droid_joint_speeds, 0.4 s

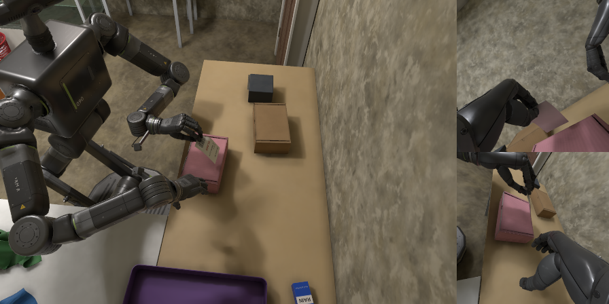R joints 63 50 -60 96 90 -66 -30, 488 -182 147, 0 0 -100, 38 92 0, 73, tips 15 3 124, 21 91 125, 4 90 125, -13 91 122, -27 93 108. L joints 46 20 -88 118 -50 -101 82, 450 25 184, 84 11 -54, -53 -7 -84, 0, tips 15 -41 123, 19 -51 125, 4 -52 125, -12 -48 120, -27 -49 110. Torso joints 321. Base. Camera 743 -601 1053, -16 56 -81, 96 29 1

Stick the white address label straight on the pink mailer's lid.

[0.00, 0.00, 0.00, 0.00, 0.00, 0.00, 0.00, 0.24, 0.000, 0.000, 0.000, 0.000, 0.000, 0.000, 0.000, 0.000, 0.000, 0.000, 0.000, 0.000, 0.000, 0.000, 0.000, -0.01, -0.02, 0.00, -0.01, -0.01, 0.00, -0.01, 1.00, 0.000, 0.000, 0.000, 0.000, 0.000, 0.000, -0.001, -0.002, 0.002, 0.000, 0.000, 0.000, 0.000, 0.000, 0.000, -0.001, 0.000, 0.000, 0.000]
